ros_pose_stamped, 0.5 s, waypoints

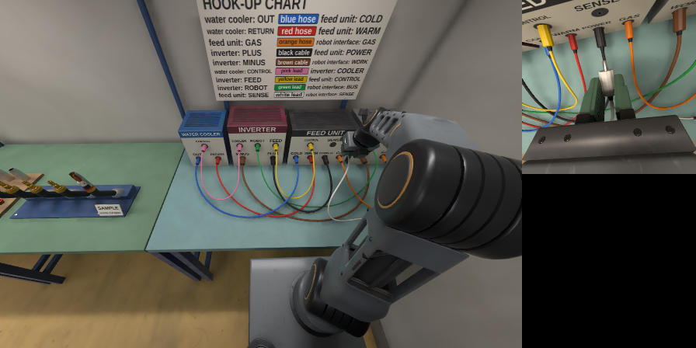R 484 -166 198, 46 -2 -89, -2 -100 1, 16. Base. Camera 17 164 628, 65 -2 -76, -3 -100 0
pose: {position: {x: 0.4845, y: -0.1665, z: 0.1980}, orientation: {x: 0.972, y: -0.011, z: 0.237, w: 0.005}}
gripper: {position: 0.0164}
base: {forward: 0.0000, left: 0.0000, turn_left: 0.000}

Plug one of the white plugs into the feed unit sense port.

pose: {position: {x: 0.5292, y: -0.1638, z: 0.1384}, orientation: {x: 0.979, y: -0.005, z: 0.206, w: 0.004}}
gripper: {position: 0.0004}
